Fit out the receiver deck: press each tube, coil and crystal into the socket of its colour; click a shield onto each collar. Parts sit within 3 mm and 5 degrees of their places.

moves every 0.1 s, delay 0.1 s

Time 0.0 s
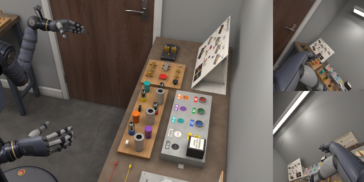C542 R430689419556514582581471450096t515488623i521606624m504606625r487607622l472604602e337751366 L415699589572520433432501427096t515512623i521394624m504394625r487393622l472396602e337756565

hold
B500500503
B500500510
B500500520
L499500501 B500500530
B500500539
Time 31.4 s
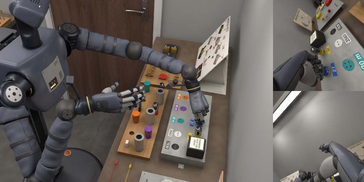C542 R490669447562514577577471443096t515488623i521606624m504606625r487607622l472604602e409740397 L570754490533594501494501600020t513471624i526439625m505435625r490457556l478459551e494710562

Lt504472490i496512496m501514495
L501498499t501490498i498504499m500505499
L501499499t500501500i500499500m500499500
L502499500t500501500i500498500m499498500
L502496500t500502499i500497499m499497499
L501486500t500503499i500496499m499496499e503491502
L498476501t501511499i500488500m501489500r500500503l500500503e503487507
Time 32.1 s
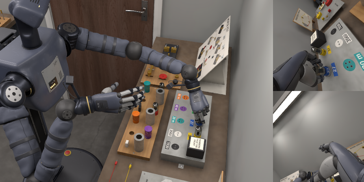C542 R490669447562514577577471443096t515488623i521606624m504606625r487607622l472604602e409740397 L571753489533594501494501600027t513475624i526436625m504432625r490457556l478459551e495708563

L486471507500501500500t501513500i499485501m502488501r500501504l500501503e501490521
L473472513500501499500t501508500i498489500m502493500r500502507l501502506e498494535
L462483520501502499500i498496500m501498500r500501504
L455495524i499499500r500499503l500500503
L452501525500502500500t501499500r500500502l500500502
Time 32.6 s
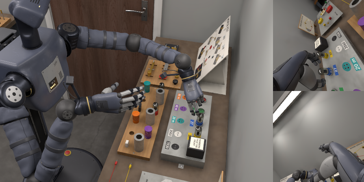C542 R490669447562514577577471443096t515488623i521606624m504606625r487607622l472604602e409740397 L558741496535594501496501600050t514486624i524421625m506421625r490459563l479461557e492706582

L451501524500502499500t501499501
L451501524501502499500
L451502524501502500500r500500502l500500501
L453504524500502500500r500500502e478493537
L457506522500502500500r500501501
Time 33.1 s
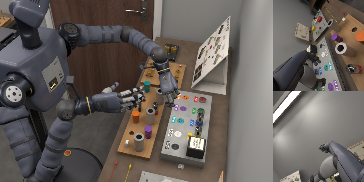C542 R490669447562514577577471443096t515488623i521606624m504606625r487607622l472604602e409740397 L532741509537593500499500600050t515485625i524421625m506421625r490459565l478461559e480706605

L468509516
L481511509
L492508504
L498503501500501500500
hold
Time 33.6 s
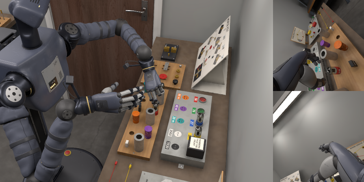C542 R490669447562514577577471443096t515488623i521606624m504606625r487607622l472604602e409740397 L520745515538593499501500600050t515485625i524421625m506421625r490460566l478461559e475705612

hold
L500512500t500496500i500504500m500504500
L500525500t500495500i500505500m500505500
L500531500t500495500i500505500m500505500
L500530501t500495500i500505500m500505500
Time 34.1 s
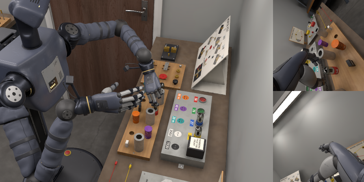C542 R490669447562514577577471443096t515488623i521606624m504606625r487607622l472604602e409740397 L520752515537593499501500600042t515482625i524425625m506425625r490460566l478461559e474708612

L499523501t500495500i500505500m500505500
L499515500t500495500i500505500m500505500
L500507499t500495500i500505500m500505500
Lt500495500i500505500m500505500
Lt500494500i500505500m500505500
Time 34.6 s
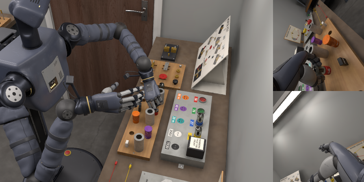C542 R490669447562514577577471443096t515488623i521606624m504606625r487607622l472604602e409740397 L520761515538593499501500600028t515475625i524432625m506433625r490460566l478461559e473711611

Lt500499500i500501500m500505500
Lt500494498i500502499m500502499
Lt501486496i499505498m500505497r500499498l501500498
L500498500t502478493i499509497m500508496r500500497
L500489500i498510497m500509496l501500497
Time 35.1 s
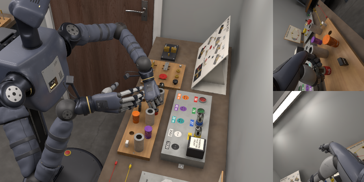C542 R490669447562514577577471443096t515488623i521606624m504606625r487607622l472604602e409740397 L520761515538593499501500600023t515473624i524434625m506435625r490460565l479461558e473710611

L502478501r500500497
L511470503500497500500r500500497l500500498
L523469505501494501500r500500497l500500498
L536480508500492501500r500500497l500499498
L545493510500490501500
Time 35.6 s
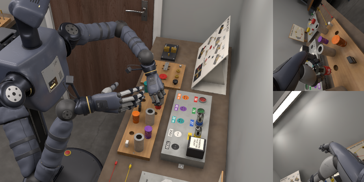C542 R489669447562514577577471443096t515488623i521606624m504606625r487607622l472604602e409740397 L527748516537593502496500600023t515472624i523434625m506435625r491460560l479460555e476707610

L549499512500489501500r500499497l500499498
L550500512500489501500e512499485
L549500512500489500500e512498484
L549499511500489500500r499499499l500499498
L549500511500489500500
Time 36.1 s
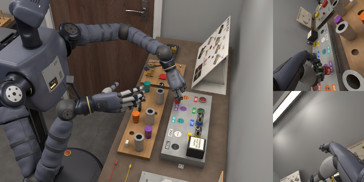C542 R490669447562514577577471443096t515488623i521606624m504606625r487607622l472604602e409740397 L553748523534594509476500597023t515472624i523434625m506435625r491459557l479459552e482707601

L549500512500489500500
L548500512500489500500r500498499
L543500510500490500500
L533499508500493500500
L523499505500495500500
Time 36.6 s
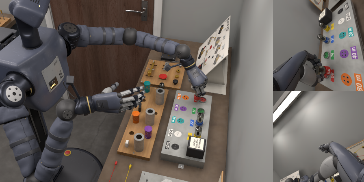C542 R490669447562514577577471443096t515488623i521606624m504606625r487607622l472604602e409740397 L578748529529594514458500591023t515472624i523434625m506435625r490457556l478458551e490706587

L511500503500497499500
L503500501
hold
L500499500
L500500500t501477493i499512497m500511496
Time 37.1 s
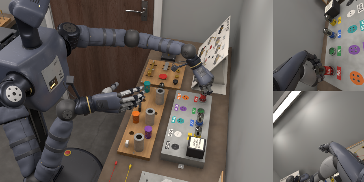C542 R490669447562514577577471443096t515488623i521606624m504606625r487607622l472604602e409740397 L582748531529594515455500589023t515472624i523434625m506435625r490457556l478458551e491706585

L500502500500500499500t502473491i499514496m500513495
L499504500500501498500t502473490
L499505501
L499506501t503473490m499514494
L500507500
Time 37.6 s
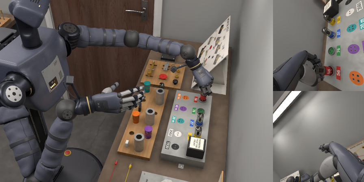C542 R490669447562514577577471443096t515488623i521606624m504606625r487607622l472604602e409740397 L582750531531594515455501590022t515471624i525435625m507435625r490457556l478458551e490707586

L500507500
hold
hold
L500500500
hold
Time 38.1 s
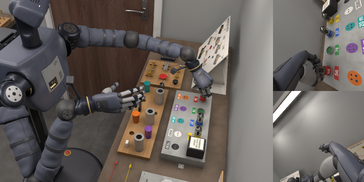C542 R490669447562514577577471443096t515488623i521606624m504606625r487607622l472604602e409740397 L582752531531594515455501590022t515471624i525435625m506435625r490457556l478458551e490708585

Lt504468487i497517495m499516493
L499503500t506455475i496524490m499523488
L499505500t507453473i495525489m499524487
L500507501t507452473i494526489m497526487
L500510501
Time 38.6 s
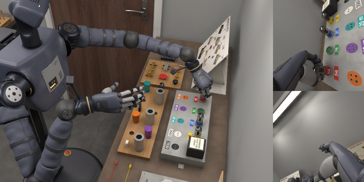C542 R489669447562514577577471443096t515488623i521606624m504606625r487607622l472604602e409740397 L582753531531594515455501589021t516470624i524435625m506435625r490457556l478458551e490709585

L500510500
L500513500
L500517501
L501519501
Lt508451471m498525487
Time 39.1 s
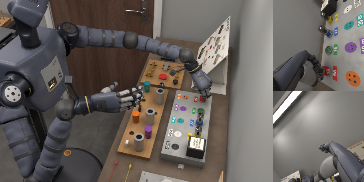C542 R489669447562514577577471443096t515488623i521606624m504606625r487607622l472604602e409740397 L582754531533593514455502589021t514471624i519435625m506435625r490457556l478458551e490709585

hold
L501518501
hold
L500516501t507453474i501525490m498523488
L500507501t507456478i501523492m498522490e501497502
L501497501t506459480i501522492m499520490
L501495501t506461482i500521493m501519491
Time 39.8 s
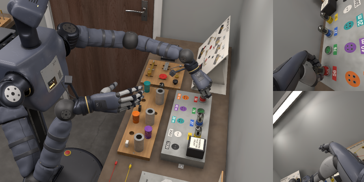C542 R489669447562514577577471443096t515488623i521606624m504606625r487607622l472604602e409740397 L582754531532594515455501589021t514471624i521434625m505435625r490457556l478458551e490708585

Lt504463483i499520493
L500496500t504463484m501518492
Lt504464484
Lt502473490i499515495m501513494
L500498500t500490498i500505499m499505499
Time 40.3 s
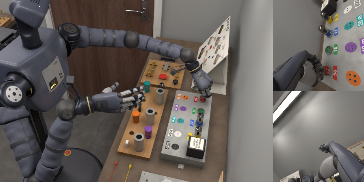C542 R490669447562514577577471443096t515488623i521606624m504606625r487607622l472604602e409740397 L582754531531594515455500590022t516471624i523434625m506435625r490457556l478458551e490708586

L499499500t499500500i500499500m499500500
L499498500t499501500i499498500m499498500
L500497500t499502499i499497500m499497499
L500488500t500503499i499496500m499496499
L498479500t500512500i500489500m500489500r500502503l500502504
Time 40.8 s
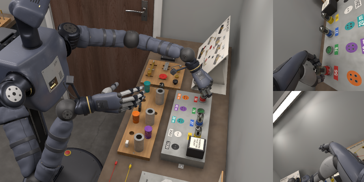C542 R490669447562514577577471443096t515488623i521606624m504606625r487607622l472604602e409740397 L582751531531594515455501590029t515475624i522430626m505432625r490457556l478458551e490707586

L492468503500499500500t500512500i501490500m501489500r500503504l500501503
L485464506500498500500t500508500i502494500r500501505l501502506
L473472512500496500500r500501503
L461486516501495500500m501500500l500500503
L455495519501494500500m501500500r500500502l500500502
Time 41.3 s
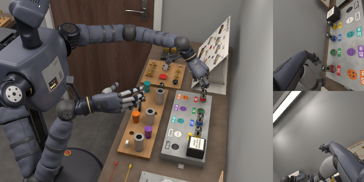C542 R490669447562514577577471443096t515488623i521606624m504606625r487607622l472604602e409740397 L571737535531593517451501587050t515485624i524421626m506421625r490460562l479461557e485702599

L454499519500494500500r500500502l500500502e474494540
L454501519500494500500r500500502e473491537
L454502518501494500500r500500502
L454503518501494501500r500500502
L455505519501494501500r500500502
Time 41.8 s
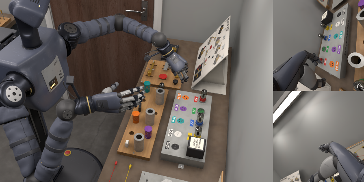C542 R490669447562514577577471443096t515488623i521606624m504606625r487607622l472604602e409740397 L546737545530593521441501581050t515486624i524421626m506421625r490460565l478461559e470698618

L459510518501494500500
L464515515500495500500
L477518509500497501500
L489517504
L497511501
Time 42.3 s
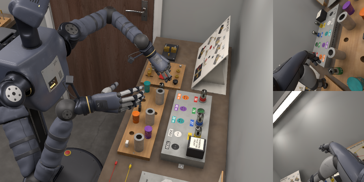C542 R489669447562514577577471443096t515488623i521606624m504606625r487607622l472604602e409740397 L530744552529593524435500576050t515486624i524421626m506421625r490460566l478461559e459695627

hold
hold
hold
L500512500t500496500i500505499m500504500
L500524500t500495500i500506499m500505500
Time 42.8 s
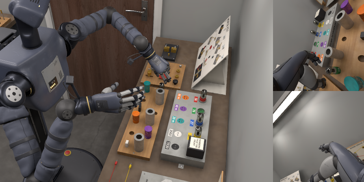C542 R489669447562514577577471443096t515488623i521606624m504606625r487607622l472604602e409740397 L530747552528593524435500576048t515485624i524422626m506422625r490460566l478461559e459695627

L499531501t500495500m500505500
L499530501500499499500t500496500i500504500m500505500
L499523500t500496500i500504500m500505500
L499515499m500505500
L500507500t500496500i500504500m500505500
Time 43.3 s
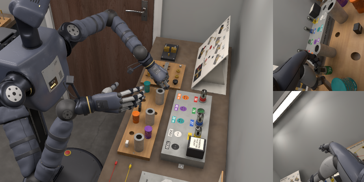C542 R490669447562514577577471443096t515488623i521606624m504606625r487607622l472604602e409740397 L530760552529593524435500576033t515478624i524430625m506430625r490460566l478461559e460699626

Lm500505500
Lt500496500i500503500m500505500
L500499500t500496500i500504500m500505500
Lt499499500m500501500
Lt499501500i500504500
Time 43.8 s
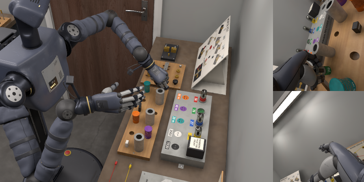C542 R490669447562514577577471443096t515488623i521606624m504606625r487607622l472604602e409740397 L530761552529593524435500576026t515475625i524435625m506435626r490460566l478461559e460699626

L500498500t500495499i499500500m500503499
L500489500t501486497i499503499m500507498r500500498l501500498
L501479499t502483496i499504498m500508497r500500497
L508471493500503500500t501485496i499506498l501500497
L516469484500507501500i499507498m499509496r500500497
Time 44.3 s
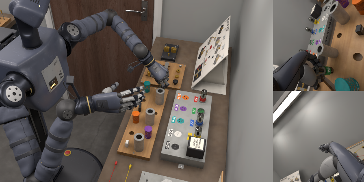C542 R490669447562514577577471443096t515488623i521606624m504606625r487607622l472604602e409740397 L531753551529593524436500577023t516473624i524435625m507436626r490460563l479461557e460698626

L526479476500510501500r500500497l500500498e524506481
L533493470500513501500t501485496r500500497l500500498e529510475
L537499467500514501500t501484496m500509497r500500497l500499498e531512470
L537500467499514501500t501481495i499508498m500510496l500499498
L536500467499514500500t501480494r500499497l500499498
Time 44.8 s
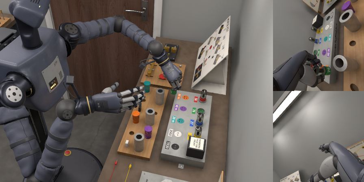C542 R490669447562514577577471443096t515488623i521606624m504606625r487607622l472604602e409740397 L549748535531594516456499590023t516473624i523435625m506436625r490460559l479460554e475703612

L536499467499514500500m499511496l500499498
L536499468500514500500l500499498
L536500468500514500500i499509498r499499499
L535500469500514500500
L532499472499513500500
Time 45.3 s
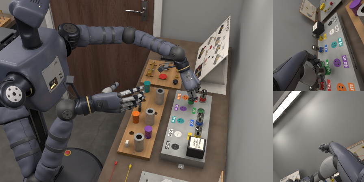C542 R490669447562514577577471443096t515488623i521606624m504606625r487607622l472604602e409740397 L569748517533594507481500598022t516473624i524436625m506436626r490458557l478459551e490706588

L525499479499509500500r500499499
L517500487500506500500
L508500494
hold
L500500501500500499500
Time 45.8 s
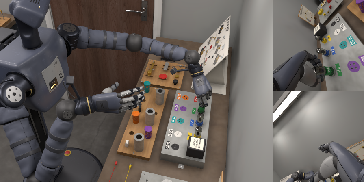C542 R490669447562514577577471443096t515488623i521606624m504606625r487607622l472604602e409740397 L576748510533594503491500600022t516473624i524436625m506436626r490458556l478459551e494705574

hold
hold
L500503500500502501500t501478493i498510497m500513495r500499500
L500505500500503501500t502474491i498512496m500514494
L500506500500502501500t502473491i498513496
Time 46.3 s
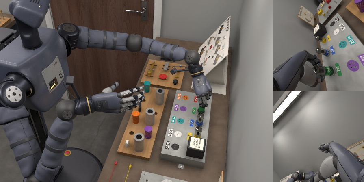C542 R490669447562514577577471443096t515488623i521606624m504606625r487607622l472604602e409740397 L576749510533594502493500600022t515473624i523436625m506436626r490457556l478459551e494706573

L500506500m500515493
L500506500
L500506500
hold
hold
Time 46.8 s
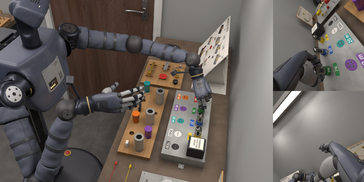C542 R490669447562514577577471443096t515488623i521606624m504606625r487607622l472604602e409740397 L577752510532595502494500600022t516473624i524436625m507437625r490457556l478459551e494707572

hold
L500503500t504460482i497519493m498520490
L500506500t505453475i497523490m498524487
L500507500t506451473i496525489m499527486
L500507500
L499509501i497526488m499527485
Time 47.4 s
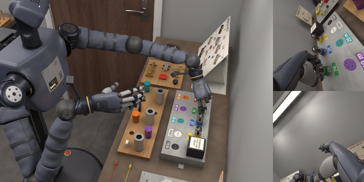C542 R490669447562514577577471443096t515488623i521606624m504606625r487607622l472604602e409740397 L577754510532595502494500600021t515472624i519436625m505437626r490457556l478459551e494708572

L500513501
L501517501
L501519501i491518493m499527485
L501519500
hold
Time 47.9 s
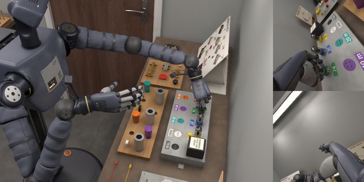C542 R488669447562514577577471443096t515488623i521606624m504606625r487607622l472604602e409740397 L576754510534594501493501600018t513471624i527441624m505436626r490457556l478459551e494709572

Lt510452473i494520491m500528485
hold
L504515501t511453475i497520491m501527486
L507504502t512456479i501518493m499525488e501495500
L507495502t511458481i502516494m500523489
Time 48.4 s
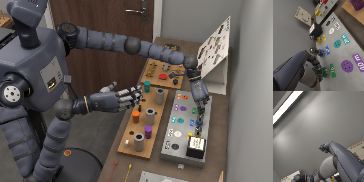C542 R488669447562514577577471443096t515488623i521606624m504606625r487607622l472604602e409740397 L575755510533594501494501600020t508473624i520441624m505436626r490457556l478459551e494708572

L506494501t510460482i500515494
L504495501t506462484i497514495m495523489
Lt505463484i496513495m494522489
Lt505464485
Lt504473491i497511496m503517492
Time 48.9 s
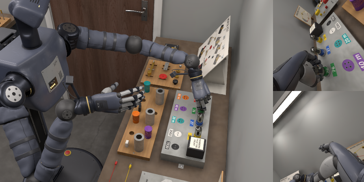C542 R489669447562514577577471443096t515488623i521606624m504606625r487607622l472604602e409740397 L575754510532595502495500600019t512472624i524440624m501436626r490457556l478459551e494707572

L504497500t501491498i499504499m502505498
Lt500501500i500499500m501499500
Lt500502500i500498500m500497500
L503495500t500502500i500497500m500497500
L502487500t499503500i500497500m499496500
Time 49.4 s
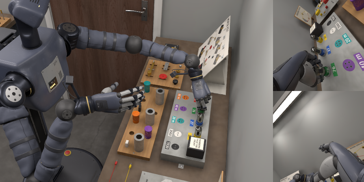C542 R490669447562514577577471443096t515488623i521606624m504606625r487607622l472604602e409740397 L576754510532595502494500600025t512475624i525436625m503434627r490457556l478459551e494707572

L498478500t501510499i500488500m501490499r500502503l500500503
L482478499500501500500t502514500i500479500m502485499r500501503l500501503
L464485497500503500500t502511500i499484500m503488499r500502507l501502506
L452493496500503500500t502505500i499493500r500500504l500501503
L448498495500503501500t501501500r500500504l500500503e487503535
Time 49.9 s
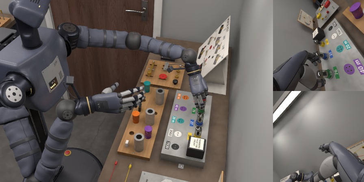C542 R490669447562514577577471443096t515488623i521606624m504606625r487607622l472604602e409740397 L566745509533594501496500600056t514488624i524417625m505418626r490459561l478460556e491706584

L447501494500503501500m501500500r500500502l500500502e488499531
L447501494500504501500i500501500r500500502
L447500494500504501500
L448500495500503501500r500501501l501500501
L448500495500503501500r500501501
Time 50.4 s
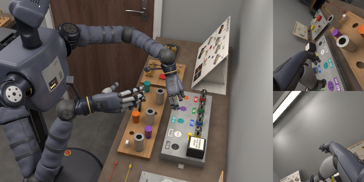C542 R490669447562514577577471443096t515488623i521606624m504606625r487607622l472604602e409740397 L538745506533595499502500600056t515489624i524418625m506418626r490459565l478460558e484706598

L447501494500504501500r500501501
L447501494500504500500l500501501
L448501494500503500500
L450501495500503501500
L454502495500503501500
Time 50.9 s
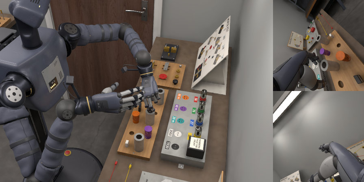C542 R490669447562514577577471443096t515488623i521606624m504606625r487607622l472604602e409740397 L509745503533594497508500600056t515489624i524418625m506418626r490460566l479461560e480707605

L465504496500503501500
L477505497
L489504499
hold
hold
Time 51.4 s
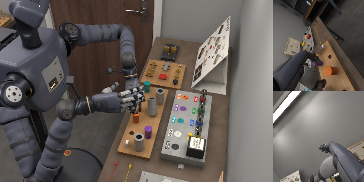C542 R490669447562514577577471443096t515488623i521606624m504606625r487607622l472604602e409740397 L496747501532595496511500599056t515489624i524418625m506418626r490460566l479461560e479709605

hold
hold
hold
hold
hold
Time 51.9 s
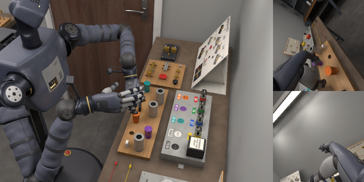C542 R490669447562514577577471443096t515488623i521606624m504606625r487607622l472604602e409740397 L496747501532595496512500599056t515489624i524418625m506418626r490460566l479461560e479709605

L499512500t500495500i500505500m500505500
L499524500e497506501
L500530500t500495500i500505500m500505500
L500529500t500496500i500505500m500506500
L499523500t500496500i500505500m500506500
